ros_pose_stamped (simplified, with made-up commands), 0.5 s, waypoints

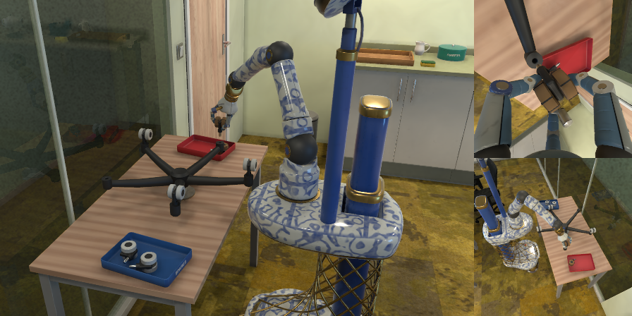R 468 -412 211, 35 -24 -91, 48 -79 39, 43, tips 0 -29 145, 27 16 146, -24 14 146. Base. Camera -90 1414 967, 23 -87 -44, -97 -26 1
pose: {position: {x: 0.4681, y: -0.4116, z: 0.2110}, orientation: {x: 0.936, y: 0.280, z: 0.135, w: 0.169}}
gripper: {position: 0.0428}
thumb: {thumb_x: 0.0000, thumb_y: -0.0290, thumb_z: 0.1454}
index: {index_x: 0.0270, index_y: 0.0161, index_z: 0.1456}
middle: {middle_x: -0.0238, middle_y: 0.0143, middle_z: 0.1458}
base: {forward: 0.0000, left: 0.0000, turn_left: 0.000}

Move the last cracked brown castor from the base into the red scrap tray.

pose: {position: {x: 0.6033, y: -0.5088, z: 0.1131}, orientation: {x: 0.923, y: 0.290, z: 0.183, w: 0.174}}
gripper: {position: 0.0281}
thumb: {thumb_x: 0.0000, thumb_y: -0.0007, thumb_z: 0.1318}
index: {index_x: -0.0076, index_y: -0.0046, index_z: 0.1242}
middle: {middle_x: 0.0112, middle_y: -0.0066, middle_z: 0.1224}
base: {forward: 0.0000, left: -0.0002, turn_left: 0.000}
